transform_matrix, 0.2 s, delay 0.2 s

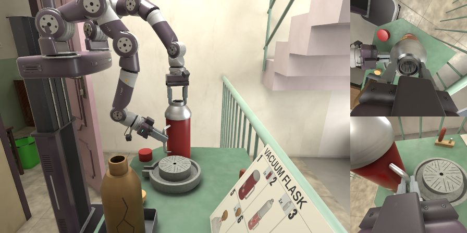R 426 -147 132, 81 10 -57, 12 -99 0, 11. L 485 -66 278, 0 -2 -100, 97 26 -1, 57. Base. Camera 520 -1014 539, -5 94 -33, 100 4 -2
right matrix: 0.570 0.115 0.814 0.426 0.065 -0.993 0.096 -0.147 0.819 -0.002 -0.574 0.132; gripper: 0.011
left matrix: -0.260 0.966 -0.002 0.485 0.965 0.260 -0.024 -0.066 -0.023 -0.008 -1.000 0.278; gripper: 0.057
base: 0.000 0.000 0.000

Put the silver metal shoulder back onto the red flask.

right matrix: 0.570 0.116 0.813 0.427 0.072 -0.993 0.091 -0.147 0.818 0.006 -0.575 0.131; gripper: 0.000
left matrix: 0.395 0.919 -0.018 0.488 0.919 -0.395 -0.017 -0.066 -0.023 -0.010 -1.000 0.277; gripper: 0.047
